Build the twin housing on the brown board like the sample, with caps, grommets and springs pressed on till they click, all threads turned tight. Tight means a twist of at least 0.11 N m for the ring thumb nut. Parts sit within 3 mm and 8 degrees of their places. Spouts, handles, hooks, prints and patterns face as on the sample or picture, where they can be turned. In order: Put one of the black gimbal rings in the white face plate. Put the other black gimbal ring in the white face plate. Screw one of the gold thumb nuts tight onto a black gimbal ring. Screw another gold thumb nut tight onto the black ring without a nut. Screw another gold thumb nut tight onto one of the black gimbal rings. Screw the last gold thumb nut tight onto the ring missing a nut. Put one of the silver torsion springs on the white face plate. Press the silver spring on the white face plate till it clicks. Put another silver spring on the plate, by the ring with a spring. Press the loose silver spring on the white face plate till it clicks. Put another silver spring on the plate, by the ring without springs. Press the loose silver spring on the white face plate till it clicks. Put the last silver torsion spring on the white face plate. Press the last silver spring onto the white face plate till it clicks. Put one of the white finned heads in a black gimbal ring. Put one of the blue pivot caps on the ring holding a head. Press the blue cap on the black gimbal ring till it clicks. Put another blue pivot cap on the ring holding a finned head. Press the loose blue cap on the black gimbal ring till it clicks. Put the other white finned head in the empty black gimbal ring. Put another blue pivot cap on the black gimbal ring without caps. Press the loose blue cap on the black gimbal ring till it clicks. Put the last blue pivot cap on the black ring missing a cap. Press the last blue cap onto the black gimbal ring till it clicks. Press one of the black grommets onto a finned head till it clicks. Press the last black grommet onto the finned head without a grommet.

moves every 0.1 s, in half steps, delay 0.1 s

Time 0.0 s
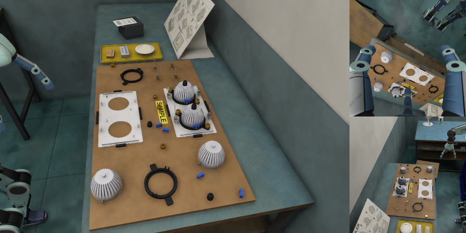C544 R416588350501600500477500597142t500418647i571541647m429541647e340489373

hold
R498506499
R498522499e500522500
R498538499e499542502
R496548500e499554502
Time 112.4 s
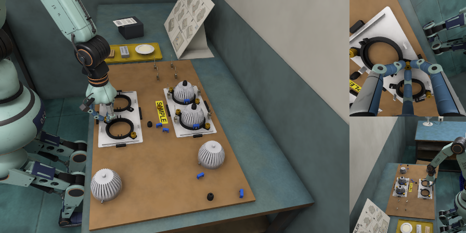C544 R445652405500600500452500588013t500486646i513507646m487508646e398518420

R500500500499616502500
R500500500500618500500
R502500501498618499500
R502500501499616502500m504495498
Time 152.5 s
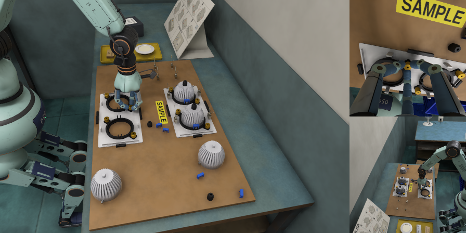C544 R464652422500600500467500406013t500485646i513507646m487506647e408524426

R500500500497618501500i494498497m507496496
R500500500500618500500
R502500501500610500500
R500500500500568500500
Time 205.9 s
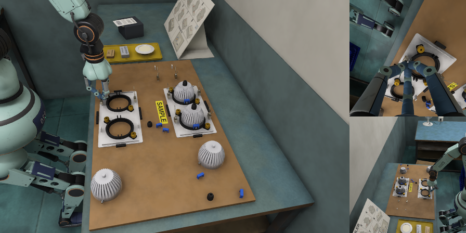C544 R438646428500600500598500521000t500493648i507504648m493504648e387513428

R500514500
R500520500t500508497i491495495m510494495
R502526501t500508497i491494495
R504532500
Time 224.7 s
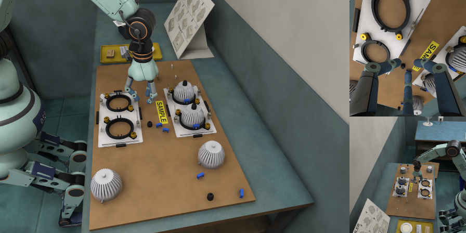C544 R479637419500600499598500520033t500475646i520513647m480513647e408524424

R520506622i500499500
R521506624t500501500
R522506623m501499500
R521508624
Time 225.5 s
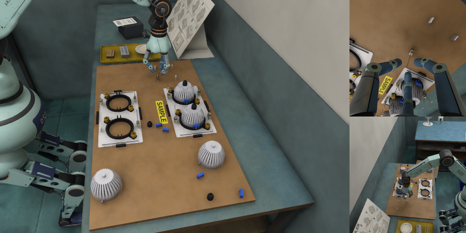C544 R487643470500600499598501521031t500477646i520512647m480512647e417534444

R503540511
R500522500
R499506497500500500500
hold
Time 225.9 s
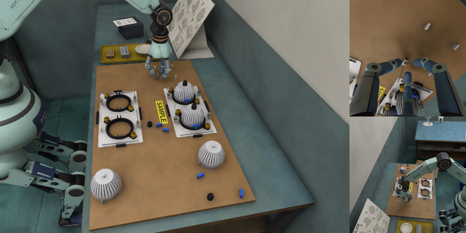C544 R488650473500600500598500521030t500477646i520512647m480512647e420539447

R500500500
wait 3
R500508500
R499516502
R499518502
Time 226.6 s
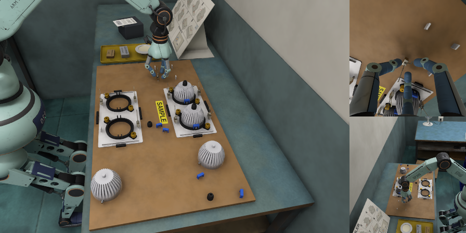C544 R488650474500600500598500521030t500477646i520512647m480512647e421539447

R500516500
R500510500
hold
hold
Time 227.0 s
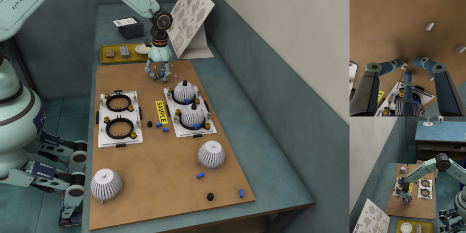C544 R487654474500600500598500521030t500477646i520512647m480512647e422541448

Rt500505500i495497500m505497500
hold
Rt500505500m505497499
Rt500505500i495497499m505496499
Rt500505500i495497500m505497500
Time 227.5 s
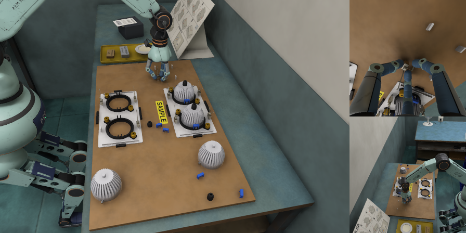C544 R487654474500600500598500521021t500481647i516510647m485509647e422541448

Rt500499500i495497500m504497500
Rt500499499i496497500m504498500
Ri495497500m505497500
Ri495497500m505497500
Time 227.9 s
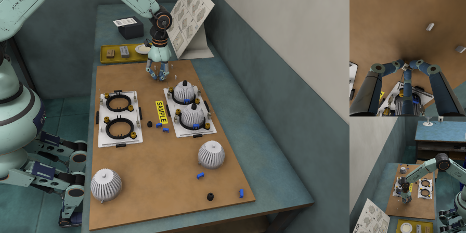C544 R487654474500600500598500521013t500481647i511506647m490506647e422541448

Ri495497500m505497500
Ri498499499m502499499
Rt500504499i496497497m504497497
hold
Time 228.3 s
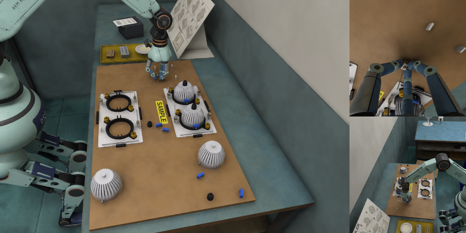C544 R487654474500600500598500521008t500481647i507505647m493505647e422541448

Rt500505498m505497497
hold
Rm504497498
Rt500504499i496497498
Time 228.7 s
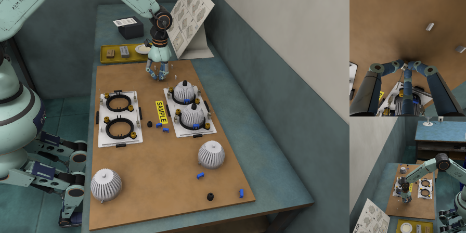C544 R487654474500600500598500521007t500482646i507504647m494504646e422541448

hold
hold
hold
hold
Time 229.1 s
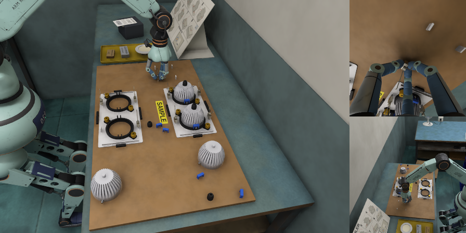C544 R487654474500600500598500521007t500482647i507504647m494504647e422541448

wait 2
R500496500
R500492500
R500486500
R500480500
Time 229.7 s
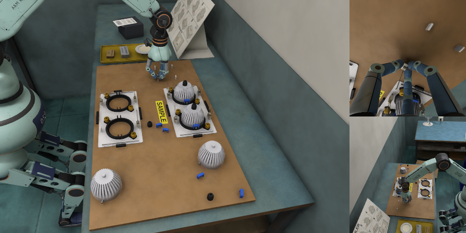C544 R487652474500600500598500521007t500482647i507504647m494504647e421540448

R502472501
R499464497
R492448486
R482434468
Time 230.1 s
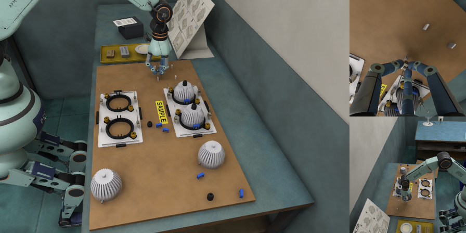C544 R487644473500600500598500521007t500482647i507504647m494504647e418536446

R465450435
R450476407
R445494397
R443502396
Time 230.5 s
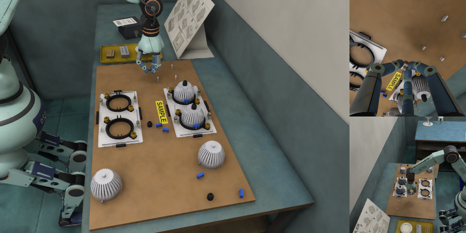C544 R479637457500600500598500521007t500482647i507504647m494504647e410527439

R441504394
R443502396
R445502397
R443502396499502502500
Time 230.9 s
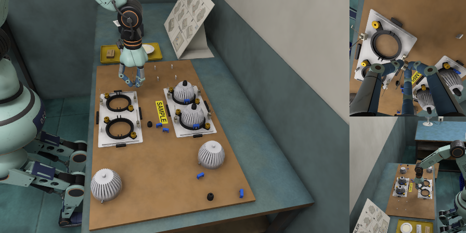C544 R465637431500600500598500521007t500482647i507504647m494504647e399518429

R441502394
R443502396
R444504394
R445510399
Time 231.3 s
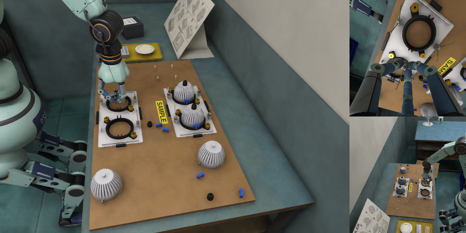C544 R452638408500600501598500520007t500482647i507504647m494504647e392515423

R455528417
R468544438
R485546467
R495538490
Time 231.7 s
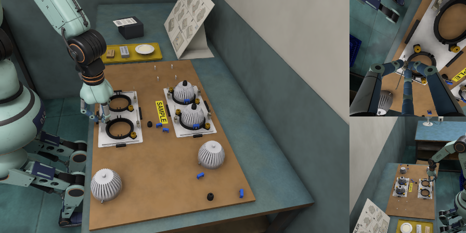C544 R445646394500600500598500520007t500482647i507504647m494504647e395516418

R497522501
hold
R502500501
hold
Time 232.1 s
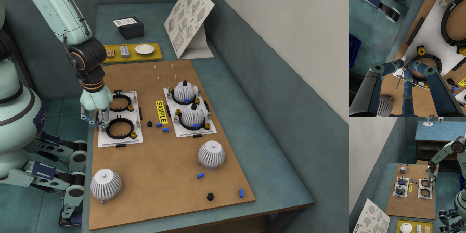C544 R444649394500600500598500520007t500482647i507504647m494504647e397517417

hold
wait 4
R500502500
R500504500
R500506500
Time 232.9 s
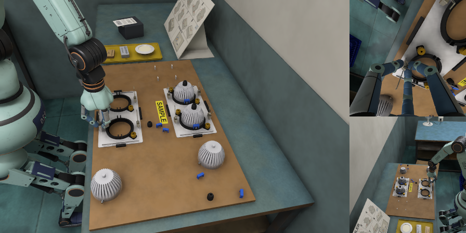C544 R445649394500600500598501520007t500482647i507504647m494504647e397517417

R500508500
R500508500
R500508500
R500508500
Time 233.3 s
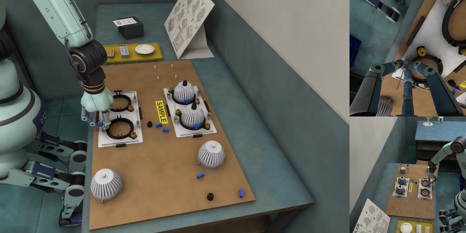C544 R445651394499600500598501520007t500482647i507504647m494504647e398518417

R500508500
hold
R500502500
hold
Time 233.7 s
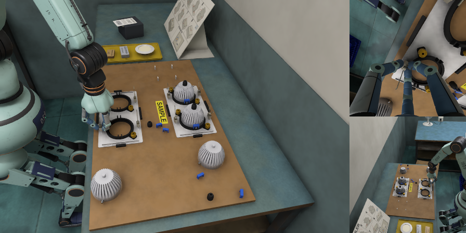C544 R445652394499600500598501520007t500482647i507504647m494504647e399519416

hold
Rt500503499i497498498m503498498
Rt500501499i499499499m501499499
Rt500499500i501501500m499501500
Rt500497500i503502500m497502500
Rt500495500i505503500m495503500
Rt500492500i511506500m489506500
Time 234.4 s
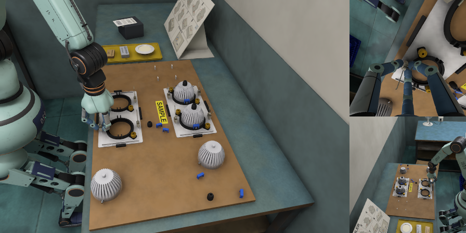C544 R445652394500600500598501520010t500480647i508505647m492505647e399519416

Rt500497500
Rt500502500
hold
Ri501500500
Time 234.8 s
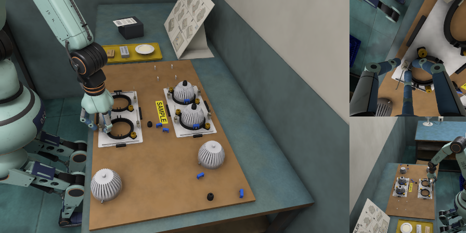C544 R445652394500600500598501520028t500475647i518511647m483510647e399519416

hold
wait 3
R500498500
R500488500
R500478500
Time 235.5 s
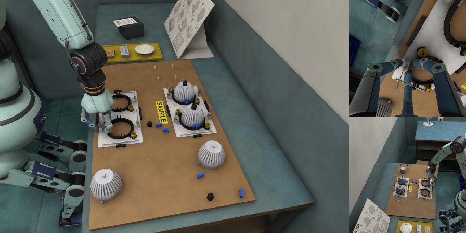C544 R445652394499600500598501520027t500478647i519511647m482511647e399519416

R500474500
R500472500
R500482500
hold
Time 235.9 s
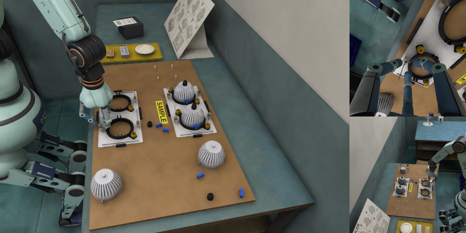C544 R445646394500600500598500520027t500478647i519511647m482511647e395516418

hold
Rt500506500i495497500m504497500
hold
Rt500506500m504497500
Rt500506500i495497500m505497500
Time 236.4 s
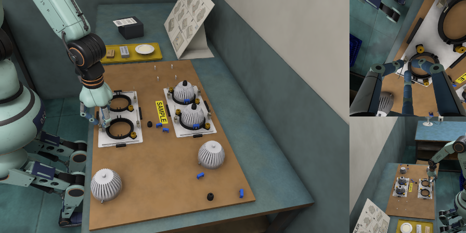C544 R445646394500600500598500520018t500484647i515508647m485509647e395516418

Rt500506500i495497500m505497500
Rt500506500i495497500m505497500
Rt500506500i495497500m505497500
Rt500506500i495497500m505497500
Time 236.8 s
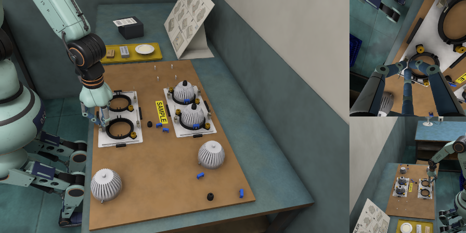C544 R445646394500600500598501520005t500491647i510505647m490506647e395516418

Rt500505500i495497500m505497500
Rt500502499i498499499m502499499
Rt500506497i493496496m506496496
Ri493496496m507496496
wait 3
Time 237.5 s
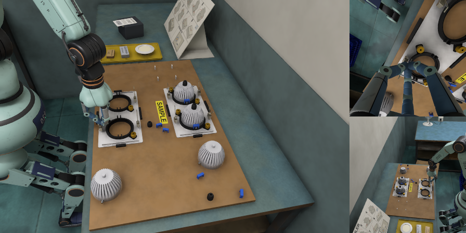C544 R445646394500600500598501520000t500494647i507504647m493504647e395516418

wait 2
R501502498
R501502498501500498500
R500504500
R498508499
R500514500i494497497m505497497
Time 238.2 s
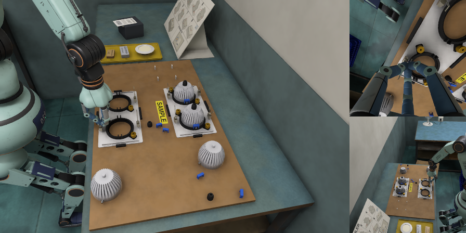C544 R445646394500600500598500520000t500494647i507505647m493505647e395516418

R500520500t500512493i485491490m515491490
R500526500t500527480i467480468m533480468
R503532499t500537464i457474441m543474442
R504534500t500537462i457474436m543474437
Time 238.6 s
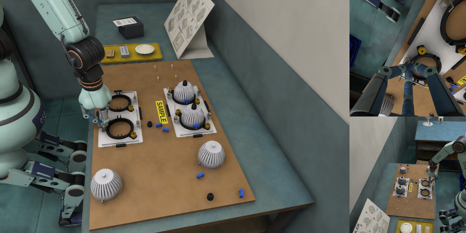C544 R444648394500600500598500520000t500498644i505506647m495506646e396517417

R509536501t500535464i458474437m542474438
R511534502t500534467i458473438m542473439
R511530502t500534469
R509518501i458473440m543473440
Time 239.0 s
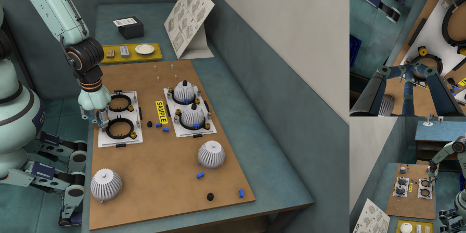C544 R443648394500600500598500520000t500499641i504506645m495505645e397517417

R509504501t500493505i500497501m501497501
R509492501t500495505
R504484500t500497504
R500478500t500501501i497497499
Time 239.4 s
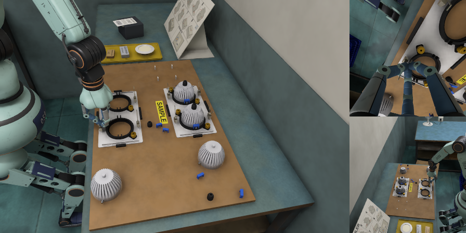C544 R445647394500600500598500520000t500493646i507505648m493505648e396517417

R500478500t500514492i479487485m521488485
R500486500t500530477i461477461m539477461
Rt500540460i454473433m546473433
Rt500539462i455473434m545474435
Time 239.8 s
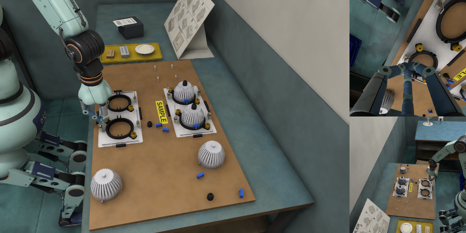C544 R445643394500600500598500520000t500495645i505504647m495503647e393515418

R500500500t500535466i457475440m543475441
R500496500t500521480i467480462m533481462
R500494500t500489498i495496490m505497490
R500490500t500460503i531517501m469518501
R500484500t500455503i542525502m458525502
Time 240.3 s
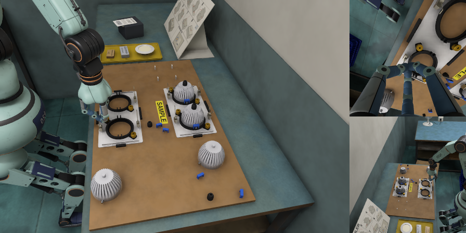C544 R445642394500600500598500520000t500491642i506502644m494502643e392515419

R502480494500502500500t500461503
R503478488m477513500
R506480475500504500500i509505499
R510486466500508500500t500499500i502501499m498501499
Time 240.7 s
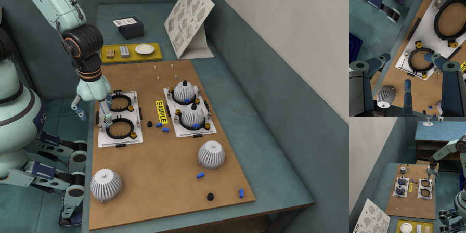C544 R445638392500600500598500520086t500448646i544526648m456526647e390514419

R512492458500510500500
R514494452500510500500
R512496451500510500500
R512496451500510500500t500501500i499499500m501499500
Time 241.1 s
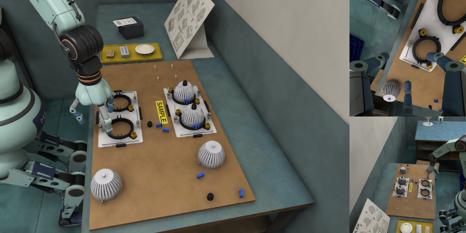C544 R447636384500600500599499513090t500447646i545527647m454527646e392515416

R515496450500510500500
R515498450499510502500
R515498450497510501500
R513498449498512499500
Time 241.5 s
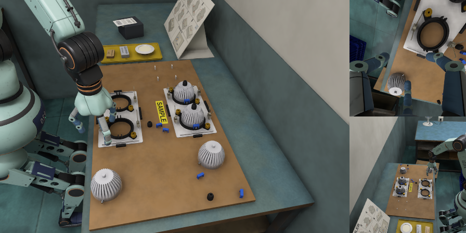C544 R450635373500600501600500505088t500448646i545526647m455526646e396517411

R513498449500512500500
R512498451500510500500
R513498449500510500500
R515498450498510499500
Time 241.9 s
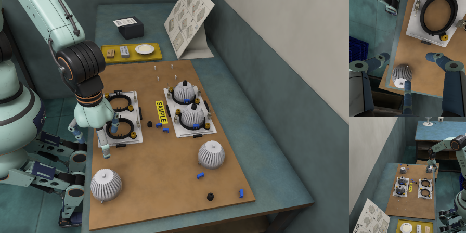C544 R454634360500600501600500496088t500448646i545526647m455526646e400521404

R514500452498510499500
R512500451500510500500
R511500453500510500500
R512500458500510500500
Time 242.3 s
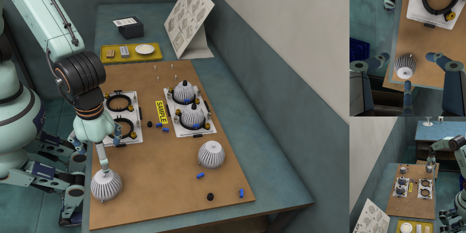C544 R456634350500600501599500489088t500448646i545526647m455526646e402524399

R511502464500508500500
R509504470498506499500
R506508480497504501500
R503512488
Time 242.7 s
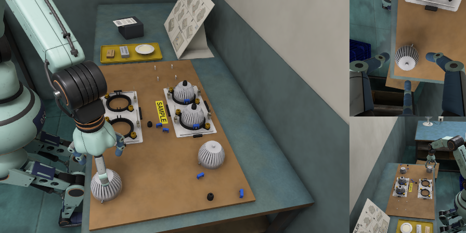C544 R459634342500600501599500483088t500448646i545526647m455526646e405528394

R500512496500502500500
R498510499
hold
hold
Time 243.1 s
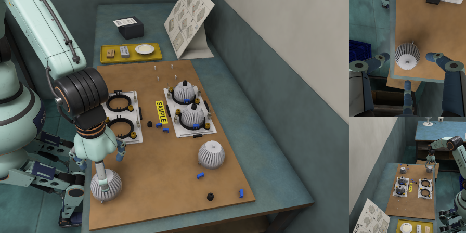C544 R459637341500600500598500481088t500448646i545526647m455526646e406529393

hold
hold
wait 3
R501508498
R501518498
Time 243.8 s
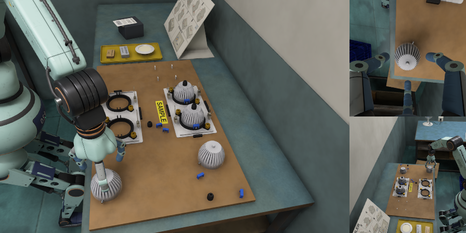C544 R459637341500600500598500482088t500448646i545526647m455526646e406529393

R499532497
R497542498
R498548499
R500546500
